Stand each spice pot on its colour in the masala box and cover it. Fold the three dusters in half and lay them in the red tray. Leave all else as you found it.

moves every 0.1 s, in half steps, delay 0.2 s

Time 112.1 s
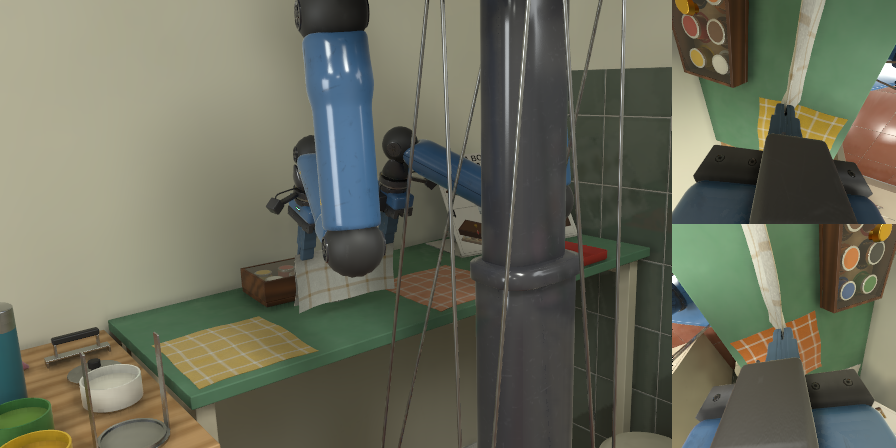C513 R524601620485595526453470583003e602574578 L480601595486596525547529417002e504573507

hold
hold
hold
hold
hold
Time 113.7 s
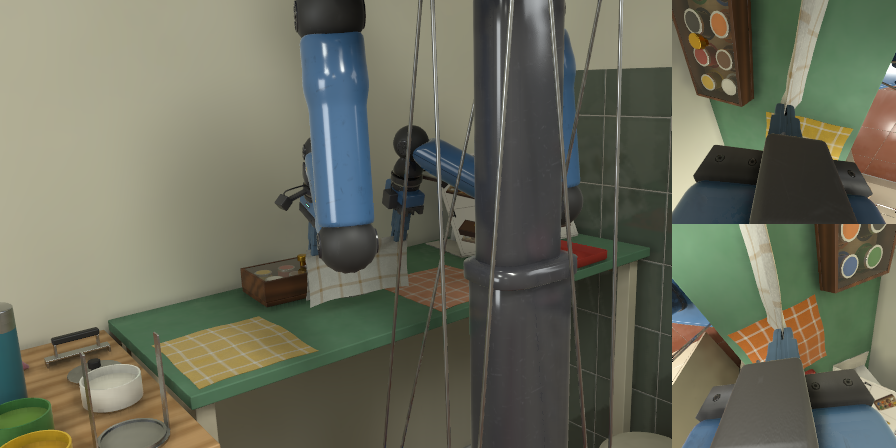C513 R535601626489595528464470588003e608574573 L488601607490596527536529411002e501573519

B507493428
B508493424
B508493422
B507493423
B507493425
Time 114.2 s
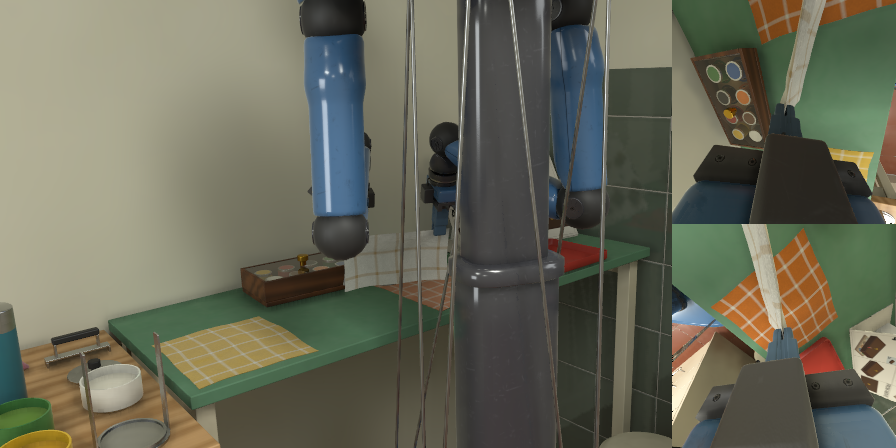C513 R562601634497595530489470595003e618574563 L511601628497596529511529405002e499573540

B507494428
B507494433
B506495440
B505495448
B504496456
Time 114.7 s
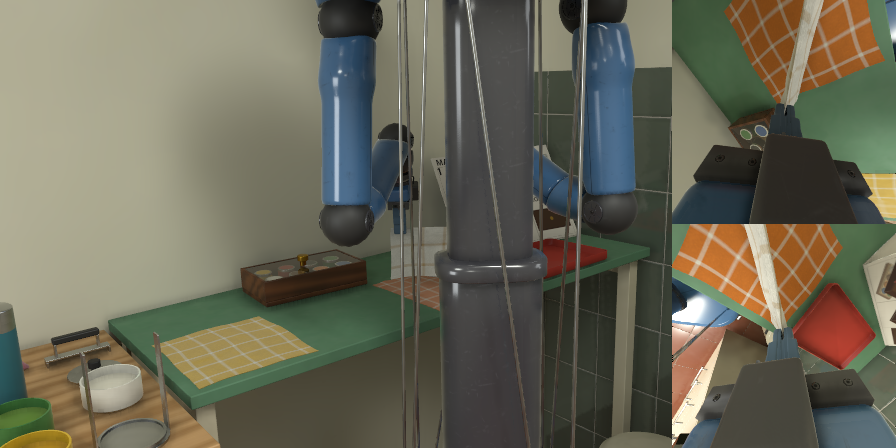C513 R590601634505595529515470594003e624574550 L539601642505596528485529406002e504573560

B504497466
B503499477
B501499488
hold
hold
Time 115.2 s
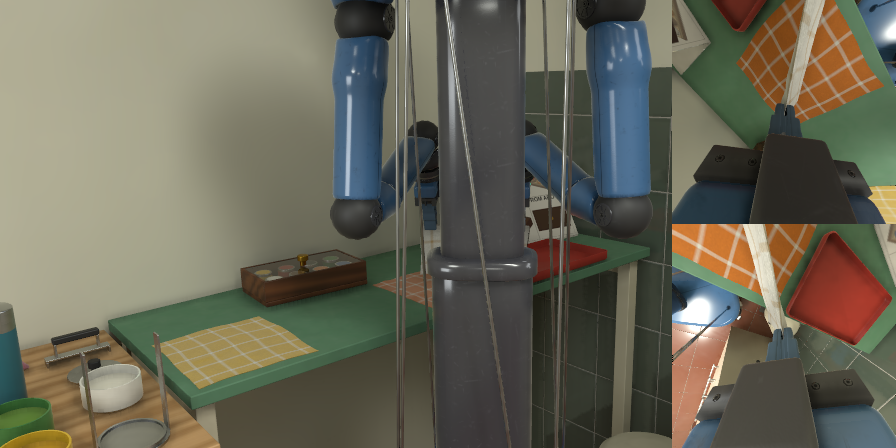C513 R603601631508595529528470591003e625574545 L554601646509596528472529408002e507573568

hold
hold
hold
hold
hold
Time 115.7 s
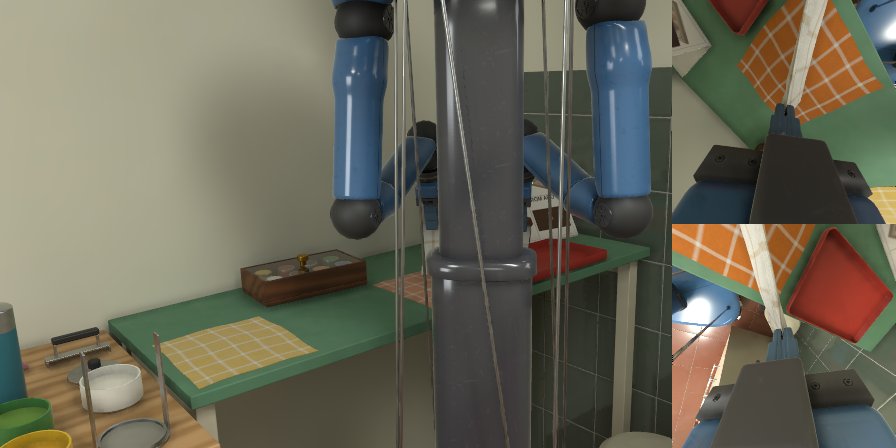C513 R603601631509595529528470591003e626574545 L554601646509596528472529409002e507573568

hold
hold
hold
hold
hold
R508498511500496500500 L505500504500496500500
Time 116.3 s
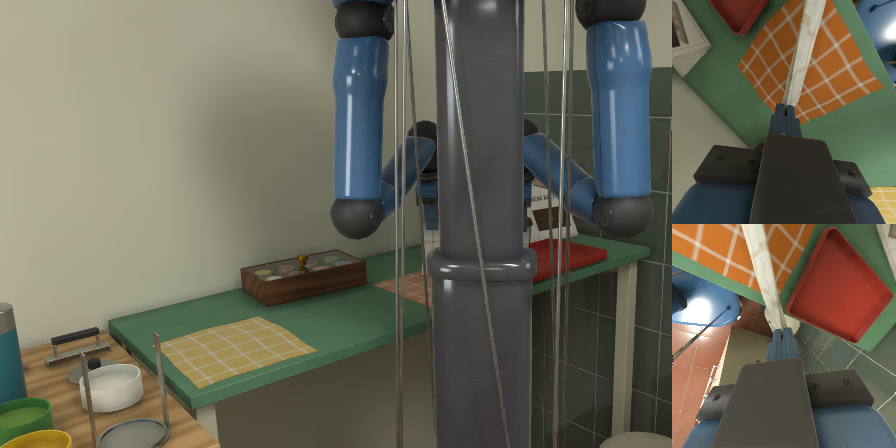C513 R603601631509595529528470591003e626574545 L554601646509596528472529409002e507573568

R516498525500492500500 L512500509501492502500
R525500541498488501500 L520500516501486502500
R533500552500482500500 L526498522500482500500
R536498558500480500500 L527498524500482500500
R534498559500482500500 L529500523500482500500
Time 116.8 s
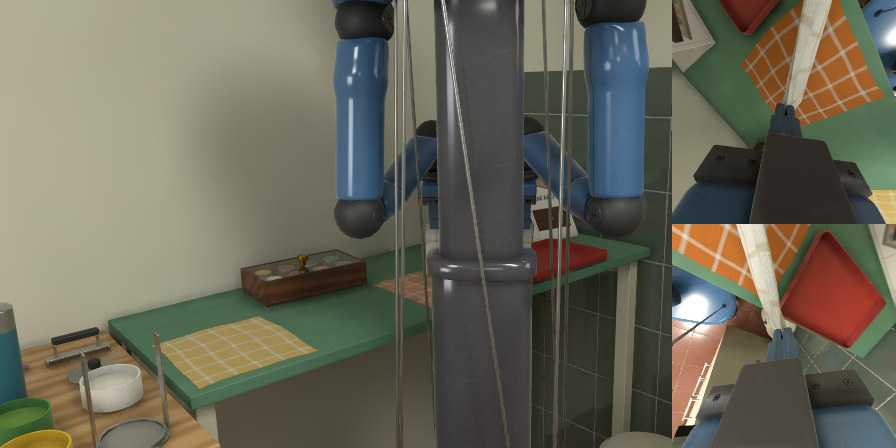C513 R608601639505596529519471594003e623574550 L558601649506596529481529406002e510574573

R533498557502482499500 L528498521500480500500
R532498555502480499500 L529498520500480500500
R530498554500480500500 L530498522500480500500
R531498556500480500500 L530498522500480500500
R531498556501480497500 L530498522500480500500
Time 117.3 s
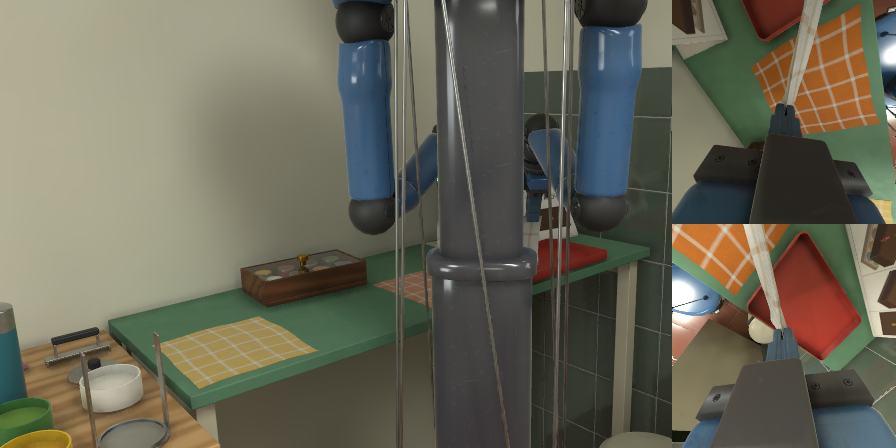C513 R617601655500596529501471596003e621574564 L567601655500596529499529404002e518575583

R529498557502480499500 L532498521502480499500
R529498557500482500500 L532498521502480499500
R527498554500482500500 L531498519500482500500
R524498553502480499500 L531498519499482498500
R524498553502480499500 L530500518499480498500
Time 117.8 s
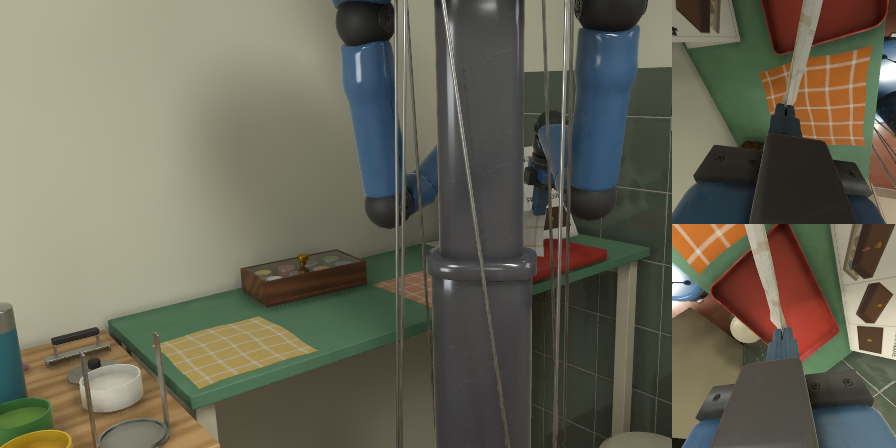C513 R625601670494596528483471594003e623572579 L575600661494595529517530406002e526574591

R522498552500480500500 L530500518500480500500
R521498550500482500500 L530500518500480500500
R521500550502482499500 L532500521500482500500
R523502551502484499500 L532500526500484500500
R526502556500486500500 L535500531500486500500
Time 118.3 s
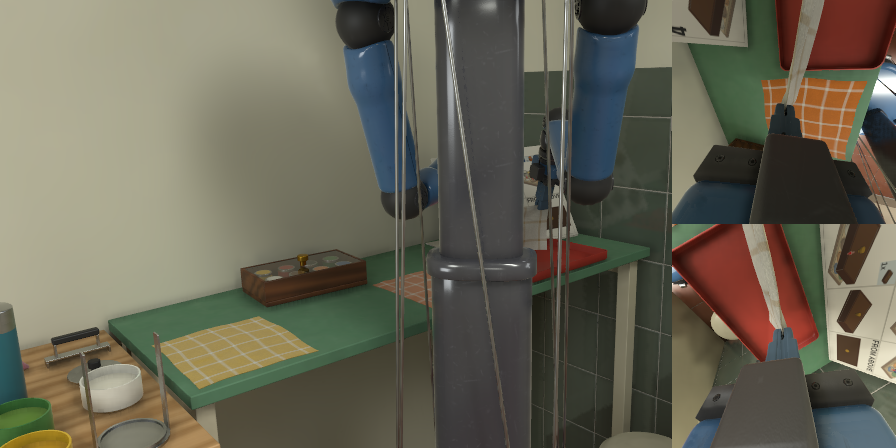C513 R631601685489596527466471589003e627567593 L584601667489596527534529411002e535571599

R527502558500486500500 L540502535500486500500
R528502560500484500500 L541504537502484499500
R525504559500484500500 L538504536502484499500
R523504554502486499500 L535504531500486500500
R521504546502488499500 L531504527499488498500
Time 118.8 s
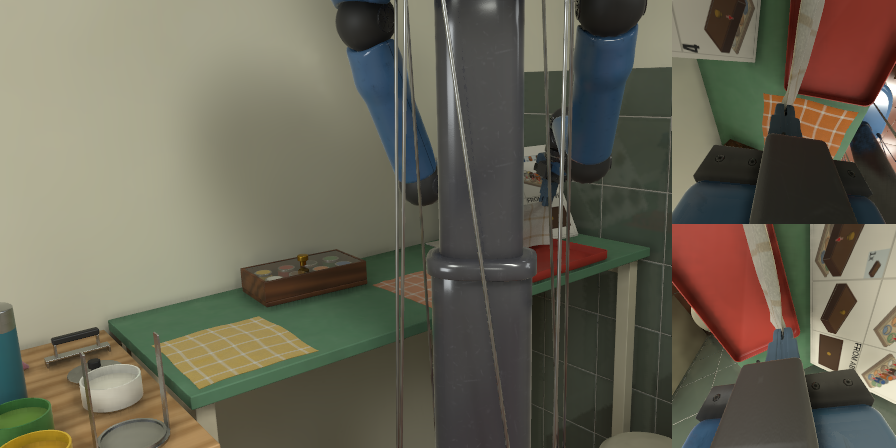C513 R639602701485596525453471584003e632557609 L594602676485595526547530417002e546565609

R514502533502490499500 L524502519501490497500
R508500523502494499500 L516502512502494499500
R503500510500496500500 L507500505500496500500
R501498502
L499498498500500500500
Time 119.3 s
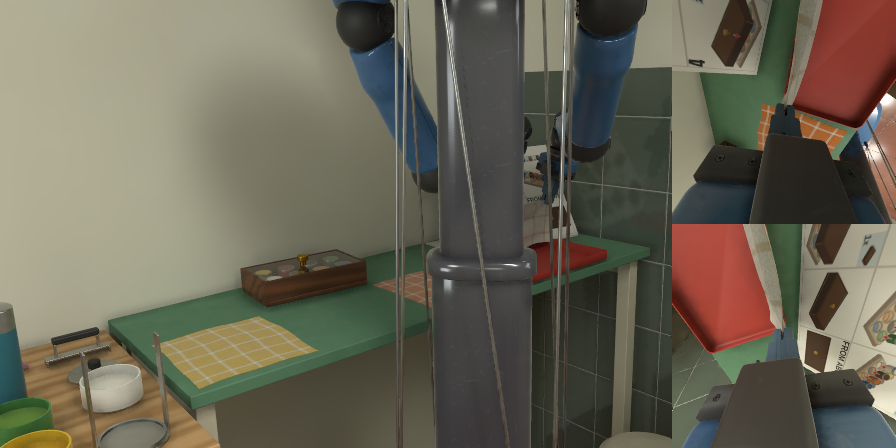C513 R642603710483596524447471579003e635549617 L600603681484596524553529421002e552561614

hold
hold
hold
hold
hold
R502502499 L502506499
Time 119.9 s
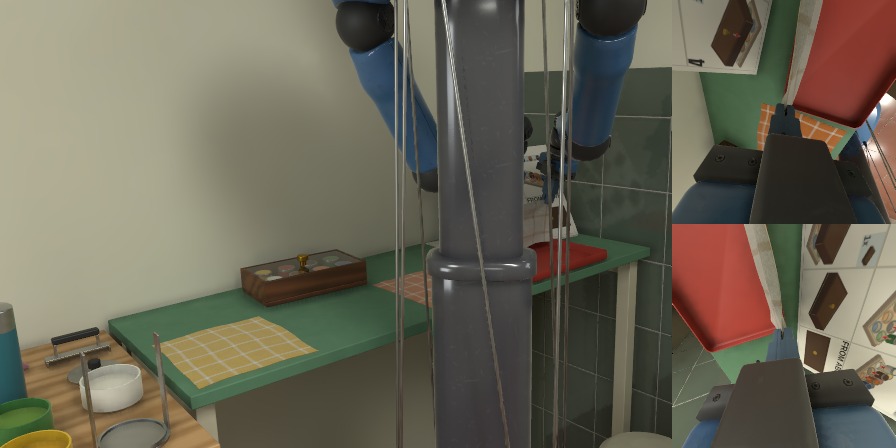C513 R642603710483596524447471579003e635549617 L600603681484596524553529421002e552561614

R504508498502500499500 L503512496
R506514494 L506516494
R507520492 L507518492
R509520491 L509520491503500501500
R509518488503500501500 L509520488
